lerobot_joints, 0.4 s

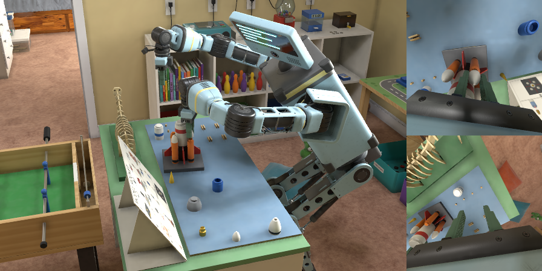R joints 140 22 -85 51 95 -107 -139, 659 -225 270, 0 0 -100, -18 -98 0, 42. L joints 134 24 -90 88 -82 94 -134, 557 96 165, 0 1 -100, 31 95 1, 25. Torso joints 282. Base. Camera 642 1802 1096, -7 -87 -48, -100 8 0
{"right_j1.pos": 140.2, "right_j2.pos": 21.9, "right_j3.pos": -85.0, "right_j4.pos": 51.1, "right_j5.pos": 94.7, "right_j6.pos": -107.3, "right_j7.pos": -138.9, "right_grip.pos": 39, "left_j1.pos": 133.8, "left_j2.pos": 23.7, "left_j3.pos": -89.9, "left_j4.pos": 87.9, "left_j5.pos": -82.1, "left_j6.pos": 94.3, "left_j7.pos": -133.7, "left_grip.pos": 23, "t1.pos": 282.2, "forward.pos": 0.0, "left.pos": 0.0, "turn_left.pos": 0.0}

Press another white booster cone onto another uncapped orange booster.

{"right_j1.pos": 140.2, "right_j2.pos": 21.9, "right_j3.pos": -85.0, "right_j4.pos": 51.1, "right_j5.pos": 94.7, "right_j6.pos": -107.3, "right_j7.pos": -138.9, "right_grip.pos": 39, "left_j1.pos": 132.6, "left_j2.pos": 24.1, "left_j3.pos": -90.4, "left_j4.pos": 88.6, "left_j5.pos": -83.2, "left_j6.pos": 93.2, "left_j7.pos": -133.9, "left_grip.pos": 0, "t1.pos": 282.2, "forward.pos": -0.1, "left.pos": 0.1, "turn_left.pos": 0.0}
